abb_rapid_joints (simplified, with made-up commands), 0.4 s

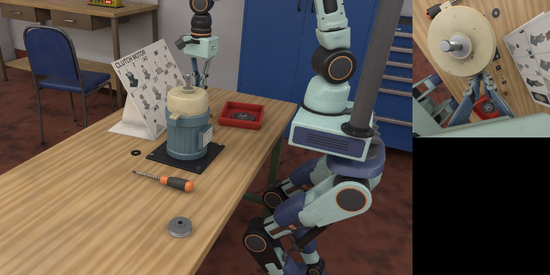R joints -29 13 -13 115 4 52 -65, 420 123 194, 0 -1 -100, 98 -18 0, 10. Torso joints 265. Base. Camera -41 1136 606, 35 -82 -46, -91 -41 4
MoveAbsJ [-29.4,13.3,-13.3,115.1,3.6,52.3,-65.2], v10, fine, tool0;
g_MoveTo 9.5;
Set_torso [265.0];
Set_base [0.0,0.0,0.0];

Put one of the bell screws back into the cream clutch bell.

MoveAbsJ [-29.3,13.5,-13.2,115.2,3.7,52.1,-65.4], v10, fine, tool0;
g_MoveTo 21.8;
Set_base [-0.1,0.2,0.0];
